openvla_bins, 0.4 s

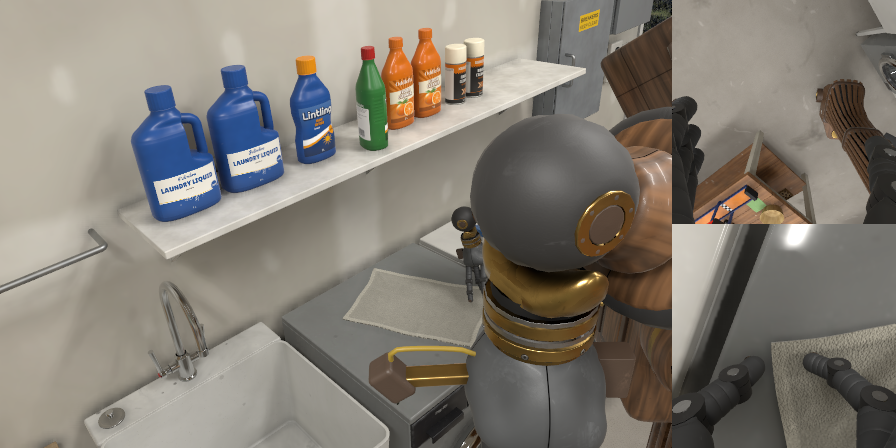R 474 186 1797, 37 86 35, -41 48 -77, 30, tips 0 -24 144, 23 102 129, 0 23 146, -23 102 129. L 127 186 393, 10 86 50, 10 -50 86, 126, tips 0 76 145, 23 -74 147, 0 -74 147, -23 -74 147. Camera 1129, -10 -86 -50

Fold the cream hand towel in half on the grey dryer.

128 134 132 128 128 128 60 128 128 128 128 128 128 128 128 128 128 128 128 128 128 128 128 128 128 255 128 128 128 128 128 128 128 128 128 128 128 128
